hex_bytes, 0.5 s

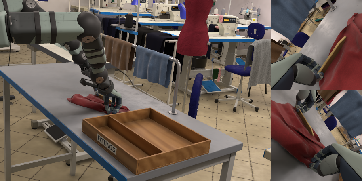R -57 521 1357, 0 100 1, 62 0 78, 2, tips 13 34 104, 17 47 105, 3 48 105, -11 44 102. L -125 517 1551, 0 100 -1, -87 -1 -50, 3, tips 13 -34 103, 17 -50 105, 4 -49 104, -11 -47 102. Base. Camera 1354, 3 30 95, 100 -9 0

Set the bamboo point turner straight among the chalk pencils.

8087B98018737FC844F2F8008008008008008008008008008007F48008017FC806800800800FFF800800800800800800800800800800800800800800800
